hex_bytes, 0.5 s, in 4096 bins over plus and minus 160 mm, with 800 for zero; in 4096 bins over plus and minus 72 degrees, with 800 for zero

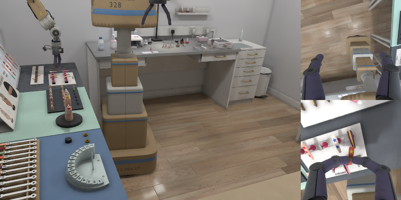R -586 583 1658, -3 100 0, -4 0 100, 2, tips 0 -10 129, 0 9 130. L 45 225 1448, 0 100 0, -98 0 -18, 126, tips 0 75 146, 0 -74 147. Base. Camera 1412, 2 43 90, 100 -5 0

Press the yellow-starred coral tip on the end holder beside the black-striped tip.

65F96286880D806638FFF8008008008008008007FC7FF800800800800000800800800800800800800800800
